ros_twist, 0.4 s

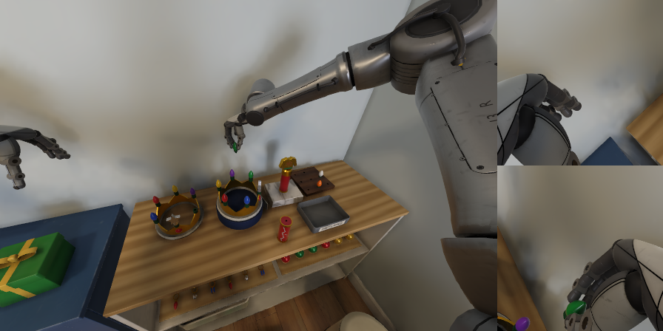R 722 -23 272, 0 0 -100, 74 68 0, 12, tips 16 36 134, 25 64 135, 6 64 135, -12 46 60. L 546 487 341, 0 0 -100, -100 0 0, 104, tips 9 10 133, 25 -112 135, 6 -113 135, -11 -113 131. Base. Camera 142 -8 612, 79 -9 -61, -12 -99 0

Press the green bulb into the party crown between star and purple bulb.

right_twist: {linear: {x: -0.121, y: 0.191, z: -0.059}, angular: {x: -0.01, y: 0.01, z: 0.10}}
right_gripper: {position: 0.000}
right_thumb: {thumb_x: 0.000, thumb_y: 0.000, thumb_z: 0.000}
right_index: {index_x: 0.000, index_y: 0.000, index_z: 0.000}
right_middle: {middle_x: 0.000, middle_y: 0.000, middle_z: 0.000}
right_ring: {ring_x: 0.000, ring_y: 0.000, ring_z: 0.000}
left_twist: {linear: {x: 0.000, y: 0.000, z: 0.000}, angular: {x: 0.00, y: 0.00, z: 0.00}}
left_gripper: {position: 0.104}
left_thumb: {thumb_x: 0.000, thumb_y: 0.000, thumb_z: 0.000}
left_index: {index_x: 0.000, index_y: 0.000, index_z: 0.000}
left_middle: {middle_x: 0.000, middle_y: 0.000, middle_z: 0.000}
left_ring: {ring_x: 0.000, ring_y: 0.000, ring_z: 0.000}
cmd_vel: {linear: {x: 0.000, y: 0.000}, angular: {z: 0.000}}
